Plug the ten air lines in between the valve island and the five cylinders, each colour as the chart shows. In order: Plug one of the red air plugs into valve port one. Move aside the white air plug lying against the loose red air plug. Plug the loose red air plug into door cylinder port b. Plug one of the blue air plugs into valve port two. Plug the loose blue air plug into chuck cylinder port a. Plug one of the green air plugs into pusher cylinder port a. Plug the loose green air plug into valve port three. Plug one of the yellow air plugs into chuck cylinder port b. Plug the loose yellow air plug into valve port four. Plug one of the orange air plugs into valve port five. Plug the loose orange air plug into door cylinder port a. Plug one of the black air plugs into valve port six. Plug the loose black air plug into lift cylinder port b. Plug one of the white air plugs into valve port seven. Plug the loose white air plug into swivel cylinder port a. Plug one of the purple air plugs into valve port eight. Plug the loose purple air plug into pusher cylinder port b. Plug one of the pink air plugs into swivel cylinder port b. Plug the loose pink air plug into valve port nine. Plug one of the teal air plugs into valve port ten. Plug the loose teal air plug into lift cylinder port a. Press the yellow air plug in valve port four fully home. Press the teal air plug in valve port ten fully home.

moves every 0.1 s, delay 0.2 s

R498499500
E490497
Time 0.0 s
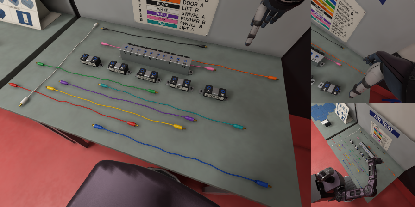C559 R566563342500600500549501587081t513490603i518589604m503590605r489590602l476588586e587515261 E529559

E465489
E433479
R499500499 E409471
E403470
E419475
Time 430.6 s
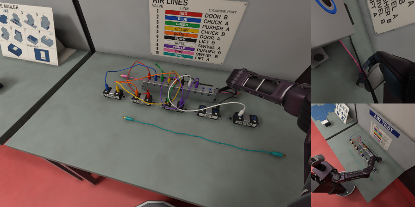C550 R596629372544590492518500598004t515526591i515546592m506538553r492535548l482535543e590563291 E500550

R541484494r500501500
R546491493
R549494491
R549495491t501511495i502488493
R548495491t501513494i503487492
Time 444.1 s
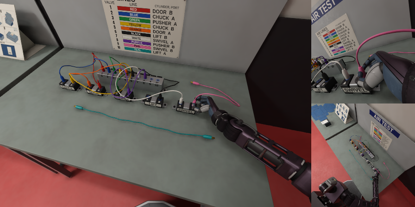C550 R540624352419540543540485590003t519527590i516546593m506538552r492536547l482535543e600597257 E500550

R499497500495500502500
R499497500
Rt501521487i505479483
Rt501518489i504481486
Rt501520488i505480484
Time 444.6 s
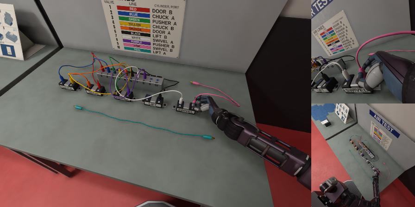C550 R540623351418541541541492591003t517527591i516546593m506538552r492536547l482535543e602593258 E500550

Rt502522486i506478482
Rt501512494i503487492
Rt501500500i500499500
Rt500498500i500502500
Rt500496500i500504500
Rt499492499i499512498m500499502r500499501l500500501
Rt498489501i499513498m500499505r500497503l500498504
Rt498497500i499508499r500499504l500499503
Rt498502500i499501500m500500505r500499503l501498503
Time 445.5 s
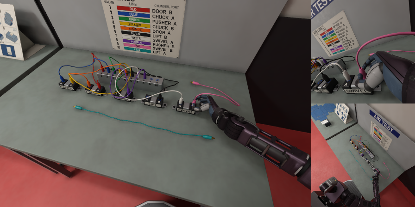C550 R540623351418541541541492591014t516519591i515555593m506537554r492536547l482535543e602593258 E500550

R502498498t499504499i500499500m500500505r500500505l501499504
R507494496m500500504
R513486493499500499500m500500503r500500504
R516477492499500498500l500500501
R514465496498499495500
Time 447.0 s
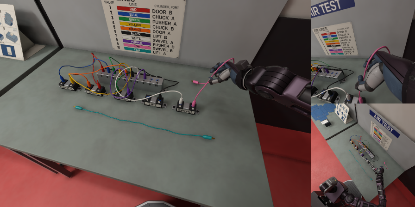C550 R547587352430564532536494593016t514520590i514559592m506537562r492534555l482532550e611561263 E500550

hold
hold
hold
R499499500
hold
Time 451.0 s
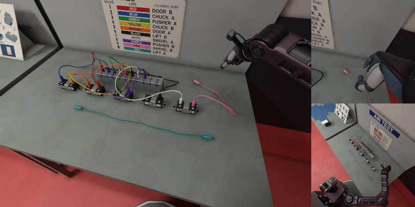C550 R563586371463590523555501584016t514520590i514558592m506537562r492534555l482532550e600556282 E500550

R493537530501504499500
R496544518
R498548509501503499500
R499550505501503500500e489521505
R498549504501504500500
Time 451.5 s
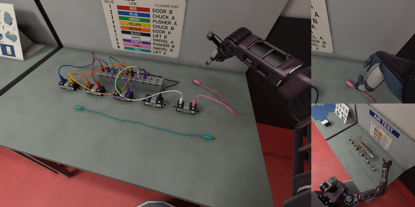C550 R559602390465590525559501581016t514520590i514558592m506537562r492534555l482532550e584565296 E500550

R498546503501503500500
R498538502
R499525501501502500500
R499512500
hold
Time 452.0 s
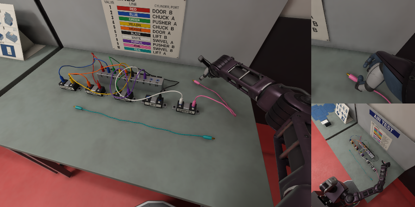C550 R558624392466590527562500578016t514520590i514558592m506537562r492534555l482532550e578574298 E500550

hold
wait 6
R500498498
hold
hold
hold
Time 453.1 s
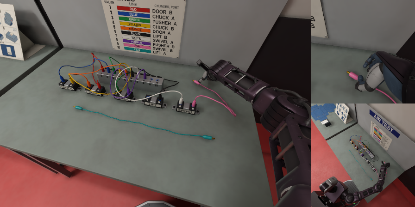C550 R558626392466590528563500578016t514520590i514558592m506537562r492534555l482532550e578575297 E500550

R496505501
R494511503
R492518505
R492519505
R493517503
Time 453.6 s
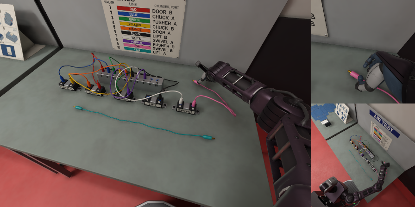C550 R557630394466590528563500578016t514520590i514558592m506537562r492534555l482532550e575577299 E500550

R495512502
R497508501
R498505500
hold
hold
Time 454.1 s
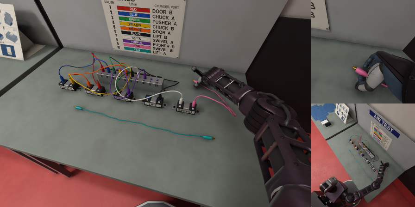C550 R555636395466590528563500578016t514520590i514558592m506537562r492534555l482532550e570580300 E500550

hold
Rt500505500i500495500
hold
Ri501495500
Ri501495500
Rt501502500i501495500
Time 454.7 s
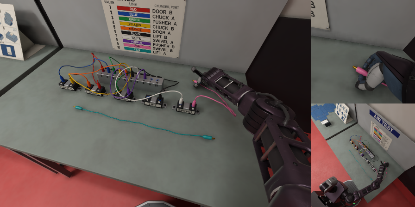C550 R555636395466590528563500578010t514524590i515554592m506537562r492534555l482532550e570580300 E500550

Rt500498500i500495500
Rt500497500i500495500
Rt500504498i501496497m500500499r500500499
Rt501512495i502493494m500500497r500500497l500501498
Rt502516493i503490492l501500498
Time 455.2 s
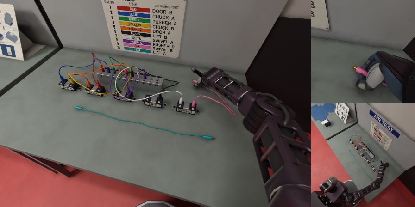C550 R555636395466590528563500578007t514523591i515547592m506537562r492534555l482532550e570580300 E500550

Ri502490494m500500497l501500498
Rt502513494i503489494m500500497r500500498l501500498
Rr500500498
Rm500500497r500500498l500500498
Rr500500498l500500498
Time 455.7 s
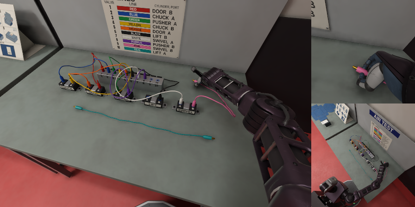C550 R555636395466590528563500578003t515527589i515547590m506537558r492534552l483533547e570580300 E500550

hold
R499495499i503488493m500500498r500500498l500501498
R499487499500499499500
R497470499503495496500
R495453498506491492500m500501498r499501499l500501499e523477495
R494443498508488490500e524472495
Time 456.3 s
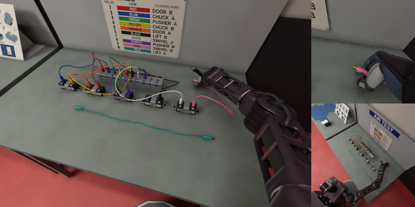C550 R555633395466590528562499578003t515527589i515547591m506537554r492534549l482534544e572578300 E500550

R494439498509487489500
R493439498509486488500
R492442498509486488500r500501499
R490450497509486488500
R488461497510486488500
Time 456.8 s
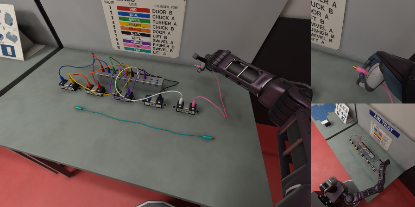C550 R553606395477591535543478588003t515527589i515547591m506538552r491535548l482535543e582565297 E500550

R486472497510485488500e507487497
R485480497510485488500
R484486497510486488500
R483490497510486488500
R483493497509486488500
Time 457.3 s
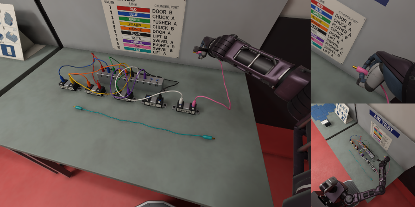C550 R547589395485588545514457589003t515527589i516547591m506538552r491536547l482535543e585560296 E500550

R483495497509486487500
R482496497510486488500
R482498496510485488500
R482499496510485488500
R482499497510486487500
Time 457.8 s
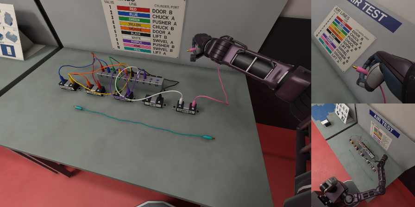C550 R539586394491582557482443580003t515527589i516547591m506538552r491536547l482535543e586561295 E500550

R481500497510486488500
R481500497510485488500
R482500497510485488500
R482500497510486487500
R482500497510486488500
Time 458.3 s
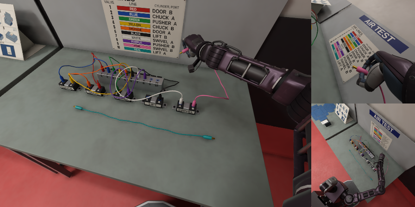C550 R530586393492573568452438562003t515527589i516547591m506538552r491536547l482535543e585562296 E500550

R482500497510485488500
R483500497510486488500
R483500497510486488500
R482501496509486488500
R482501497509486488500
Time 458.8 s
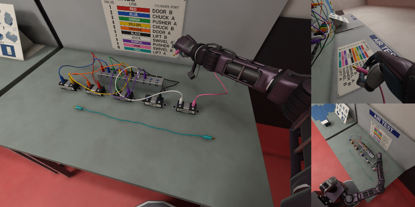C550 R522586393489563577427442536003t515527589i516547591m506538552r491536547l482535543e582562298 E500550

R483500497510486487500
R483502497510485487500
R483503497510485488500
R483504497510486488500
R483506498509486488500
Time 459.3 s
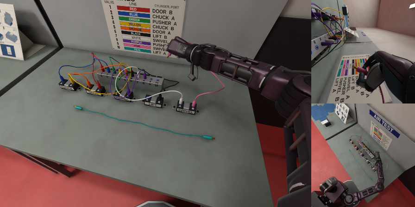C550 R514587392483553583411455511003t515527589i516547591m506538552r491536547l482535543e579561300 E500550

R484507498509486488500
R484511498510485487500
R485515497510486487500
R486524498510486488500
R487532498509487489500
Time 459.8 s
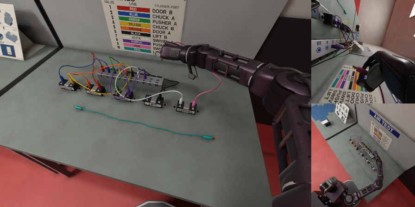C550 R506591391471543585405478479003t515527589i516547591m506538552r491536547l482535543e571562304 E500550

R488538498508488490500
R488539496507490491500
R483528493504494494500
R479513490502498497500
R480504490
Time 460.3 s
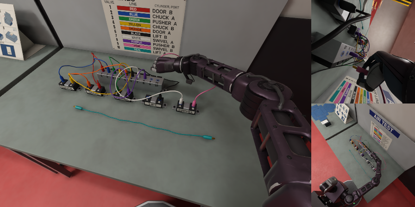C550 R499607390460537584409498458003t515527589i516547591m506538552r491536547l482535543e562572306 E500550

R486501492
R493500496
R497499498
R499499499500499500500
hold
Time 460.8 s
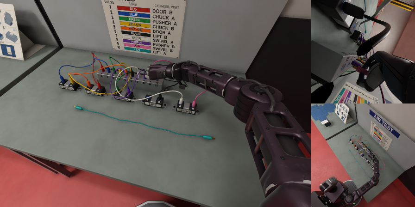C550 R493610387460537584410500457003t515527589i516547591m506538552r491536547l482535543e561572306 E500550

R499499499
hold
hold
hold
hold
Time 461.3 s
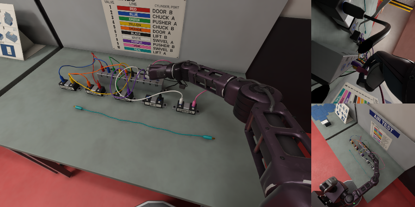C550 R493610387460537584410500457003t515527589i516547591m506538552r491536547l482535543e561572306 E500550

hold
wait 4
R499502499499500498500
R498504499497500496500
R498505499497500496500
R499505499
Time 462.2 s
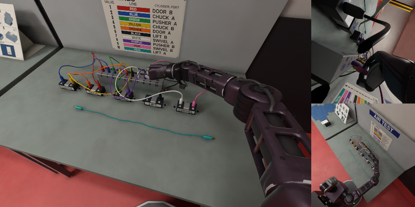C550 R493610387460538583410501457003t515527589i516547591m506538552r491536547l482535543e560571306 E500550

R500506499
R500506499
R499506499
R498505499500500499500
hold
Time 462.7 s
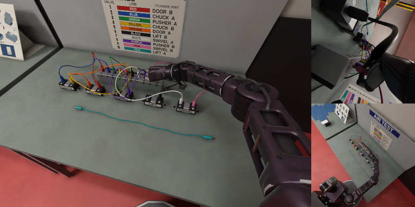C550 R493613387461541582410502457003t515527589i516548591m506538552r491536547l482535543e559572306 E500550

R499502499
hold
hold
R501502500498500504500t503518490i504483489m500500501r500501500
R502503501496500508500t503520488i504481487
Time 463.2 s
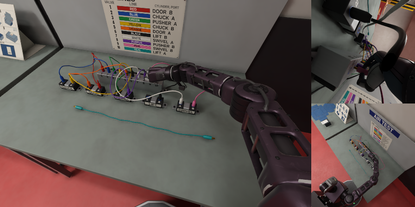C550 R493614387462542582410502457003t514527589i515548591m506538552r491536547l482535543e559573307 E500550

R502506501495500510500t503521488i504480487
R501509501496500509500t504521488
R500511500497500507500i504480486
R500512499498500505500
R500513500498500503500
